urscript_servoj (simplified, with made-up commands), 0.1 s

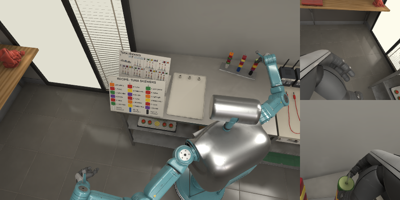R joints 16 62 18 81 32 -73 72, 467 -703 184, 45 7 -89, 15 -99 0, 19, tips 15 23 124, 15 70 125, 6 45 65. L joints 110 115 -68 70 102 -96 36, 218 684 340, 37 -64 -67, -52 -74 42, 36, tips 15 -21 125, 21 -72 126, 4 -72 125. Torso joints 353. Base. Camera -176 470 1433, 49 -19 -85, -45 -89 -6
right: servoj([0.2849, 1.0738, 0.3176, 1.4060, 0.5583, -1.2761, 1.2483])
right: rq_move(204)
right: set_thumb([0.015, 0.023, 0.124])
right: set_index([0.015, 0.070, 0.125])
right: set_middle([0.006, 0.045, 0.065])
left: servoj([1.9145, 2.0144, -1.1921, 1.2269, 1.7763, -1.6822, 0.6284])
left: rq_move(159)
left: set_thumb([0.015, -0.021, 0.125])
left: set_index([0.021, -0.072, 0.126])
left: set_middle([0.004, -0.072, 0.125])
set_torso([0.353])
set_base([0.000, 0.000, 0.0000])

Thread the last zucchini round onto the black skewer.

right: servoj([0.2822, 1.0895, 0.3085, 1.4069, 0.5723, -1.2754, 1.2585])
right: rq_move(201)
right: set_index([0.015, 0.071, 0.125])
right: set_middle([0.006, 0.045, 0.066])
left: set_thumb([0.015, -0.022, 0.125])
left: set_index([0.021, -0.073, 0.126])
left: set_middle([0.005, -0.073, 0.125])
